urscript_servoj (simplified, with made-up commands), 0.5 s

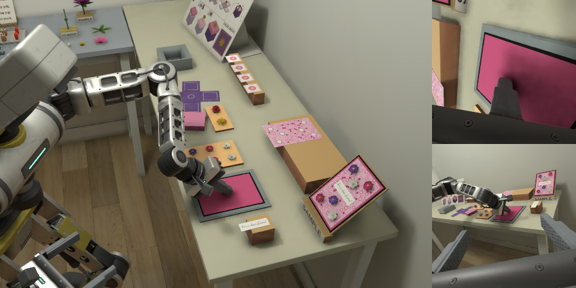R joints 6 19 37 139 -77 88 -25, 334 -200 180, 48 87 -7, 87 -49 -2, 110. L joints 95 34 -106 107 -135 88 18, 541 184 23, 63 35 -70, -61 -33 -72, 0. Torso joints 289. Base. Camera 692 -668 929, -16 74 -65, 98 21 0
right: servoj([0.0974, 0.3288, 0.6492, 2.4201, -1.3474, 1.5368, -0.4447])
right: rq_move(0)
left: servoj([1.6570, 0.5903, -1.8541, 1.8647, -2.3488, 1.5408, 0.3059])
left: rq_move(255)
set_torso([0.289])
set_base([0.000, 0.000, 0.0000])

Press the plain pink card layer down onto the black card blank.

left: servoj([1.6625, 0.5998, -1.8486, 1.8336, -2.3455, 1.5161, 0.2713])
set_base([0.000, 0.000, -0.0001])
